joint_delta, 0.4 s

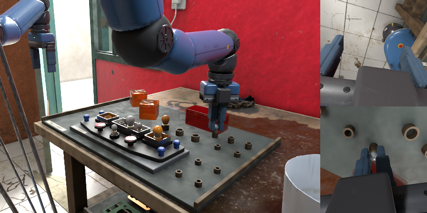R joints -1 16 76 0 -92 136, 534 -206 46, 0 0 -100, -71 71 0, 13. L joints 35 8 104 0 -113 -35, 406 444 145, 0 0 -100, 0 -100 0, 94. Torso joints 710. Base. Camera -122 -510 320, 76 58 -30, 61 -79 3

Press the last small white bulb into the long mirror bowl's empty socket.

R493495589499413499487 B500500500
